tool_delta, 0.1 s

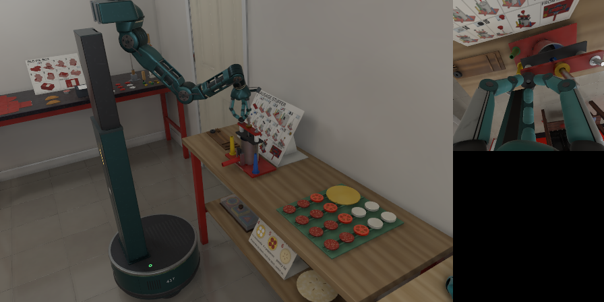R 41 667 1648, 0 100 0, -29 0 -96, 22, tips 0 -19 152, 17 10 152, -16 9 152. Base. Camera 906, -2 46 89, 100 5 0

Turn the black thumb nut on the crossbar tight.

R500500507500500509501i500500500m500500500 B500500500
